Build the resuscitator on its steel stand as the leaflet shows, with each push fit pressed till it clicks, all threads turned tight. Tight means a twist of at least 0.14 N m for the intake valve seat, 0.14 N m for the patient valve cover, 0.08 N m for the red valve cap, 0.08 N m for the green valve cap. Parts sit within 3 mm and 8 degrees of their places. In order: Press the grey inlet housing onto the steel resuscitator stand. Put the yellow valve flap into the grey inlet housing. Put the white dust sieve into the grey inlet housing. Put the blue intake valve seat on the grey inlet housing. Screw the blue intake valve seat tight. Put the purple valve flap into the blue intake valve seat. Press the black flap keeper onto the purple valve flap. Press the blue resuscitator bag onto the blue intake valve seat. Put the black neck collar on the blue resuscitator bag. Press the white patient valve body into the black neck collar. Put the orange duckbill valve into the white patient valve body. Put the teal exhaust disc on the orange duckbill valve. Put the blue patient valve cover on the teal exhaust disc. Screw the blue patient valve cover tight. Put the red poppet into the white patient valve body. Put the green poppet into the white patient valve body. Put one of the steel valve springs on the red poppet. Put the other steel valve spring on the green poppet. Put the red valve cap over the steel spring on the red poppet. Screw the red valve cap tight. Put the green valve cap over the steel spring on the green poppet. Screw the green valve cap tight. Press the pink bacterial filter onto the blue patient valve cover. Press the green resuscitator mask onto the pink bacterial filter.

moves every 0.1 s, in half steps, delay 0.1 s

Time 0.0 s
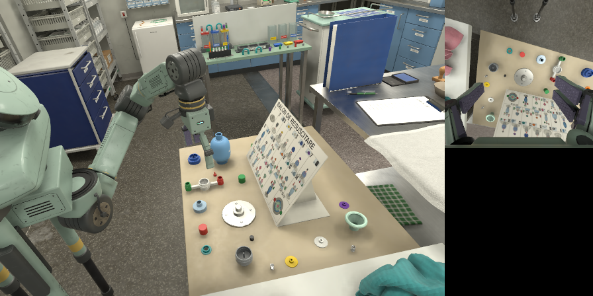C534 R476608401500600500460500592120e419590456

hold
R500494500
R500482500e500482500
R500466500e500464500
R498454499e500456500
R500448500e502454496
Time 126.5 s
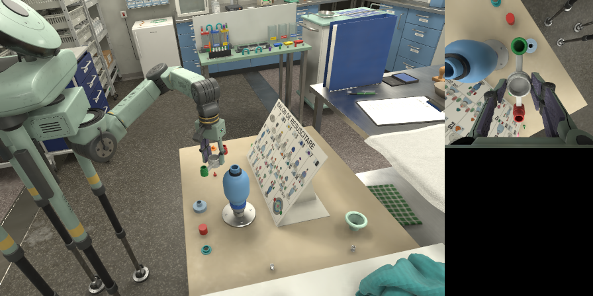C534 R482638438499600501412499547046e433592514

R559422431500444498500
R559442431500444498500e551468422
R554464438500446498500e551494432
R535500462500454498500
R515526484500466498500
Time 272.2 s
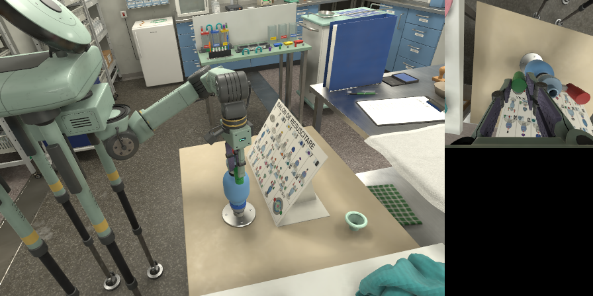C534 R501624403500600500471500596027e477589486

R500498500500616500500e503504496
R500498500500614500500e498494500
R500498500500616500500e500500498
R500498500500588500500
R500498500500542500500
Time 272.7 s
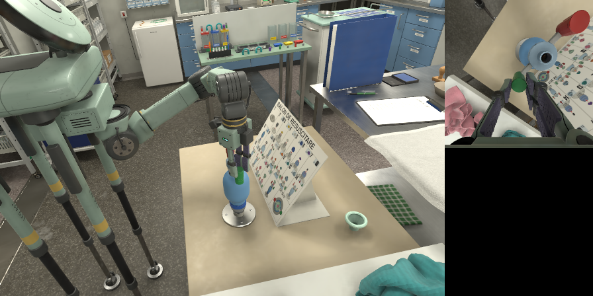C534 R501624403500600500571500571027e477590486

R500498500
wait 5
R500496500
hold
hold
R500496500500500500510
hold
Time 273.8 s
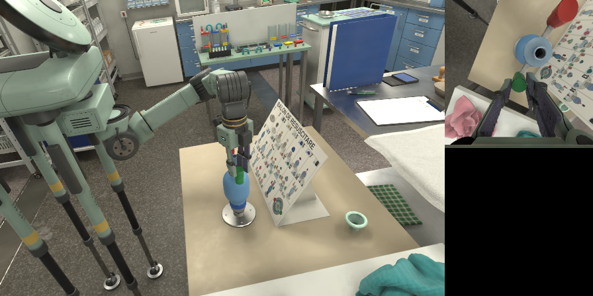C534 R501624403500600500577500564027e478591485

R500498500
hold
R500502500500474500500
R500500500500428500500
R500500500500396500500
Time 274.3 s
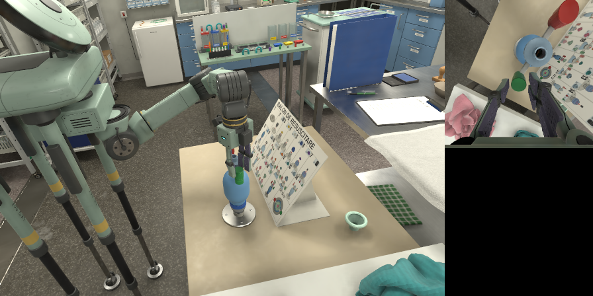C534 R501623403500600500572500570037e478590485

R500500500500386500500
R500500500500384500500
R500500500500384500500e487474502
R500500500500384500500e498496500
R500500500500386500500e500500500
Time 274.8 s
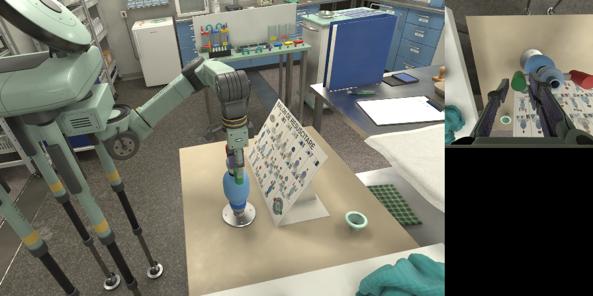C534 R501623403500600500465500594037e473581487

R502500500500384500500e502504500
R500500500500384500500e498496502
R500500500500384500500e500500500
R500500502500382500500e500500502
R500500500500384500500e498498502
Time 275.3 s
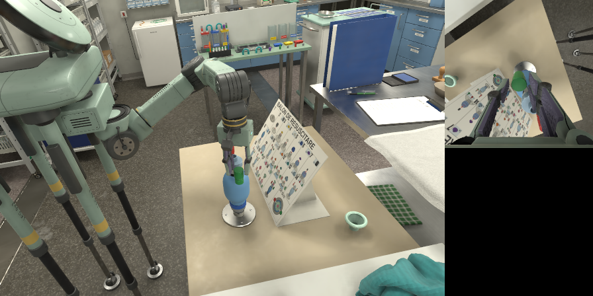C534 R501623403500600500403500523037e473581486

R500500500500384500500e500500500
R500498500500382500500e498496502
R500500500500384500500e500500502
R500500500500384500500e504508499
R500500500500384500500e500502500
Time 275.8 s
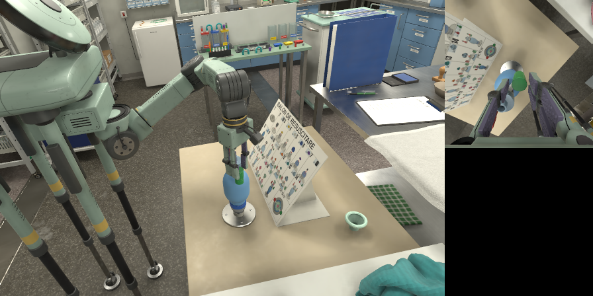C534 R501623403500600500436500423037e473580487

R500500500500384500500e500502500
R498500502500384500500e498496502
R498500500500382500500e500500500
R500500500500384500500e500498500
R500500500500384500500e500500500
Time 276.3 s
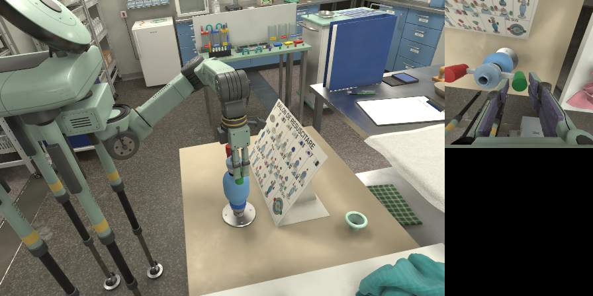C534 R501623403500600500539500408037e473581487

R500500500500386500500e496492499
R500500500500412500500e502502498
R500500500500458500500
R500500500500490500500
R500500500
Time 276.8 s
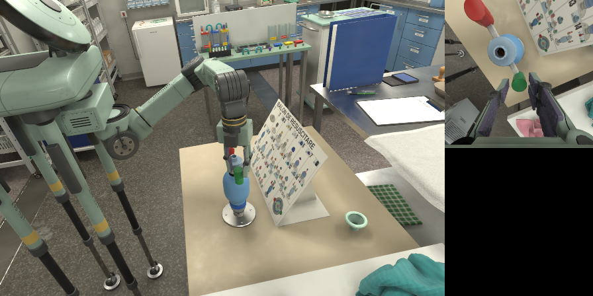C534 R501623403500600500595500469037e473581487

hold
R500500500500502500486
hold
R500500500500500500500
hold
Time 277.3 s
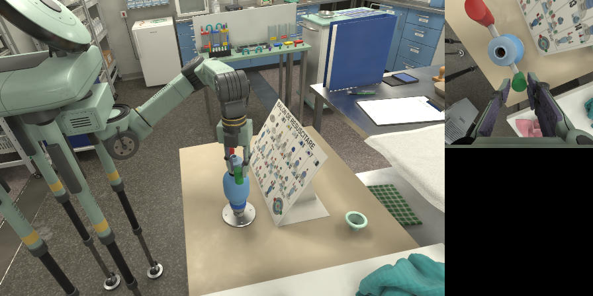C534 R501623403500600500595500469029e473581487

hold
hold
R500500500500526500495
R500500500500574500500
R500500500500606500500e525548494
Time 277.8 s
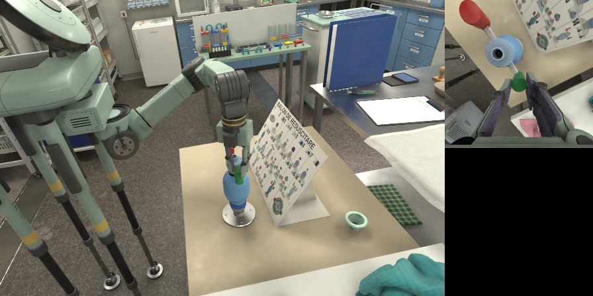C534 R501623403500600500589500455027e473581487

R500500500500616500500
R500500500500614500500e509518497
R500500500500616500500e503504496
R500500500500616500500e500500500
R500500500502618500500e503502496
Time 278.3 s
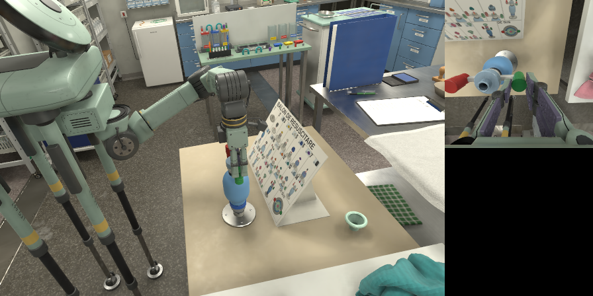C534 R501623403500600499501499400027e477589486

R500500500500616500500e500498500
R500500502500614500500e500500500
R500500502500618500500e498496500
R500500500502618500500e500500498
R500500500502616500500e503502496
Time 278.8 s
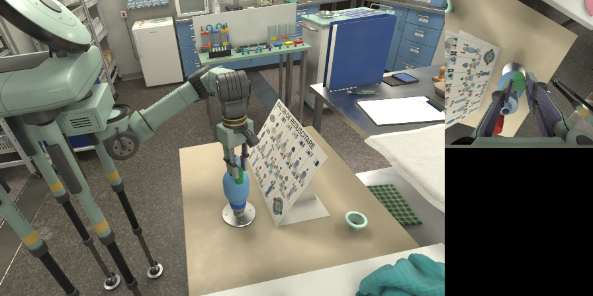C534 R501623403500600500411500454027e477589486

R500500502500616500500e498494500
R500500502500616500500e500500502
R500500500500616500500e500500500
R502500500500614500500e502504498
R500500502500616500500e496492501
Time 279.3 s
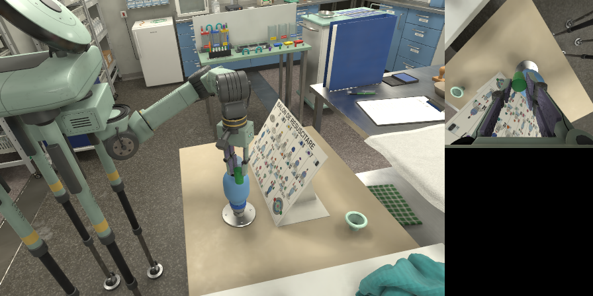C534 R501623403500600500419500559027e477589486

R500500500500616500500
R500500500500618500500e500500500
R502500500500614500500e498494500
R500500502500616498500e495494503
R500500500500616498500e502504498
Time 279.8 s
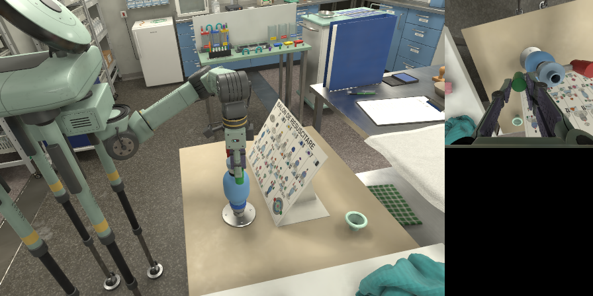C534 R501623403500600500517500599027e477589486

R500500500500616500500e500500500
R500500500500590500500
R500500500500542500500
hold
hold
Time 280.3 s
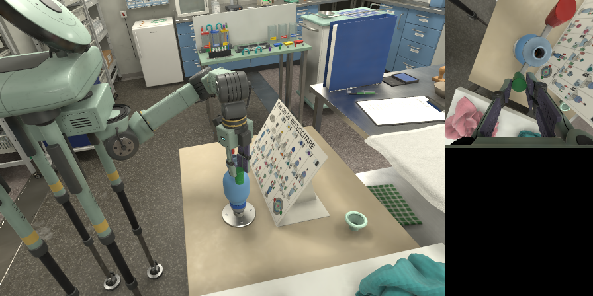C534 R501624403500600500579500561027e478590486

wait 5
R500502500500500500510
hold
hold
hold
hold
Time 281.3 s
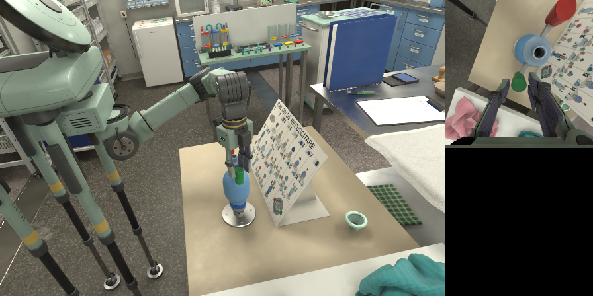C534 R501624403500600500579500562038e478590485

hold
R500498500500474500500
R500498500500428500500
R500500500500396500500e479456506
R500500500500388500500
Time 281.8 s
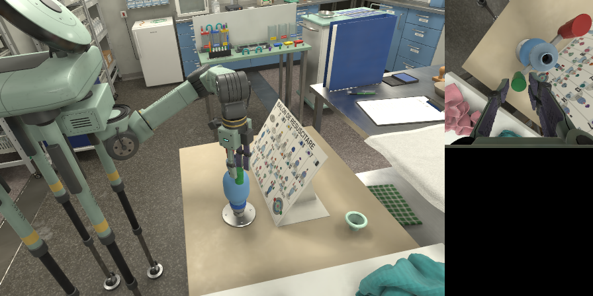C534 R501624403500600500553500585037e477588486

R502500500500384500500e483470503
R502500500500386500500e491486503
R500500500500388500500e500500502
R500500500500386498500e498498502
R500500500500384500500e500502500
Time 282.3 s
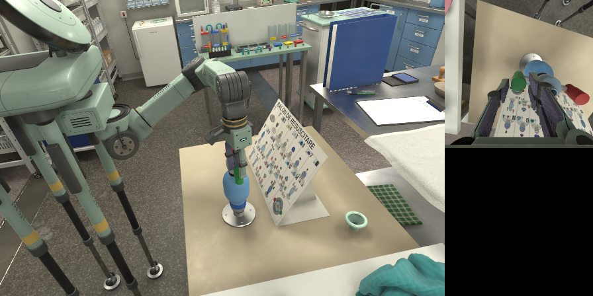C534 R501624403500600500449500586037e473581487

R500500500500384500500e500502500
R500500500500386500500e500500500
R500500500500386500500e502502500
R500500500500388500500e498496502
R500500500500384500500e500502502
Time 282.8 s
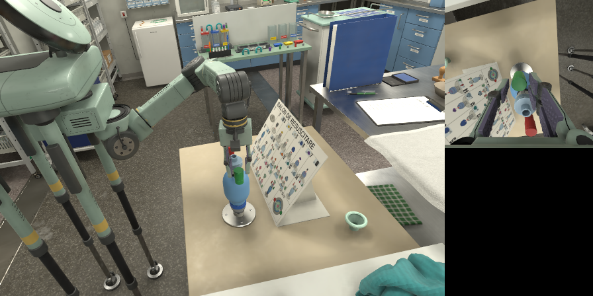C534 R501624403500600500400500495037e473581487

R500500502500386500500e498498502
R500500500500384500500e500500502
R500500500500384500500e500502500
R500500500500384500500e498498500
R500500500500412500500
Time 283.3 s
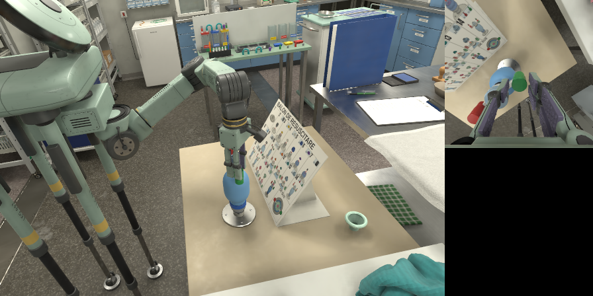C534 R501624403500600500458500409037e473581487

R498498500500458500500
R500500500
hold
hold
R500500500500500500486
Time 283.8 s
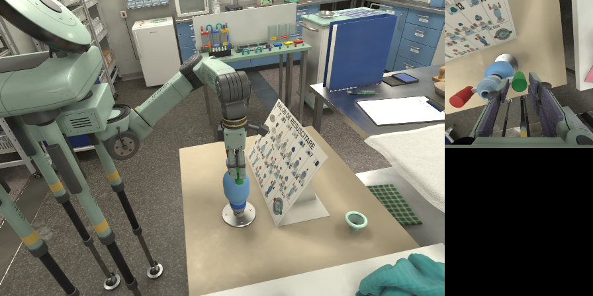C534 R501624403500600500487500401037e471579487

hold
hold
hold
hold
hold
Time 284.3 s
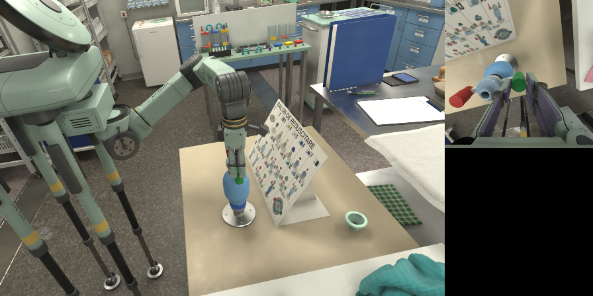C534 R501624403500600500487500401028e472579487

R500500502500526500495
R500500500500572500500
R500500500500602500500
R500500500500610500500
R500500500500612500500
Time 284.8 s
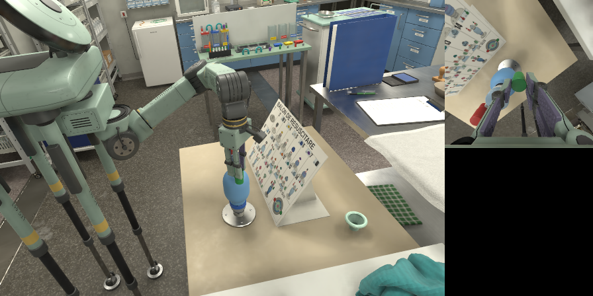C534 R501624403500600500436500423027e474584487

R500500500500612500500e511520496
R500500500500612500500
R500500500500612500500e500498500
R500500500500614500500
R500500502500612500500e498496502
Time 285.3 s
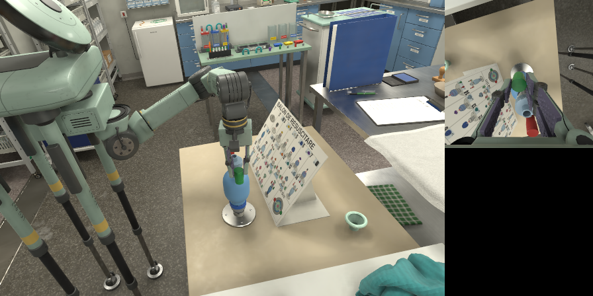C534 R501624403500600500402500519027e477590486

R500500500500614500500e498496500
R500500500500612500500e496492501
R500500500500602500500
R500500500500578500500e500498500
R500500500500562500500e494486501
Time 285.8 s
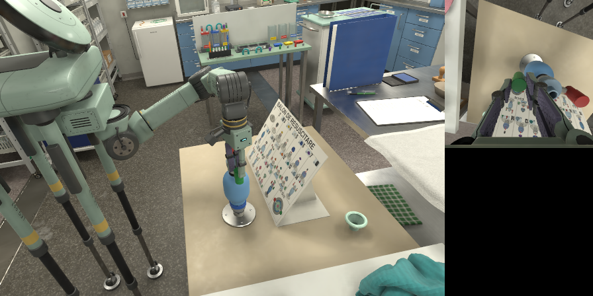C534 R501624403500600500463500593027e478590486

R500500500500558500500
R500500500500556500500
R500500500500558500500e500500500
R500500500500558500500e493486503
R500500500500558500500
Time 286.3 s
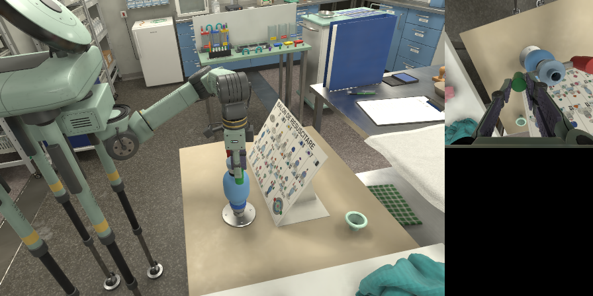C534 R501624403500600500518500598028e477590486

R502500500500546500500
R502500500500522500500
hold
hold
R500500500500502498513
